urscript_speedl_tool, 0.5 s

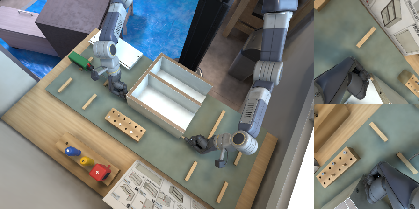R -80 768 320, 71 51 -48, -58 81 -1, 0, tips 21 44 80, 17 48 125, 6 43 74, -10 40 67, -22 39 60. L 185 770 137, -78 38 50, -15 -89 44, 0, tips 21 -44 80, 17 -49 125, 6 -43 75, -10 -40 66, -22 -39 60. Base. Camera 840, 7 93 35, 100 -7 0

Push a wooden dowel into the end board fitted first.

speedl(in_tool([-0.001, -0.010, 0.016, 0.00, 0.00, 0.01]), a=5) # right
rq_move(255) # right
set_thumb([0.000, 0.000, 0.000]) # right
set_index([0.000, 0.000, 0.000]) # right
set_middle([0.000, 0.000, 0.000]) # right
set_ring([0.000, 0.000, 0.000]) # right
set_little([0.000, 0.000, 0.000]) # right
speedl(in_tool([0.002, 0.015, 0.036, 0.00, 0.00, 0.00]), a=5) # left
rq_move(255) # left
set_thumb([0.000, 0.000, 0.000]) # left
set_index([0.000, 0.000, 0.000]) # left
set_middle([0.000, 0.000, 0.000]) # left
set_ring([0.000, 0.000, 0.000]) # left
set_little([0.000, 0.000, 0.000]) # left
set_base([0.000, 0.000, 0.000])
